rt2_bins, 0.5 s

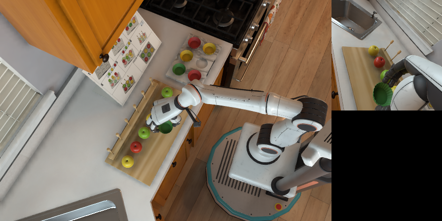R 531 106 101, 2 3 -100, 85 52 4, 61, tips 22 24 176, 34 107 178, 9 107 178, -14 61 79, -31 60 72. Base. Camera 274 475 1460, 19 -30 -93, -93 -35 -8

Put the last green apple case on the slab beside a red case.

0 118 35 128 129 127 132 168 128 128 128 128 128 128 128 128 128 128 128 128 128 128 128 128 128 128
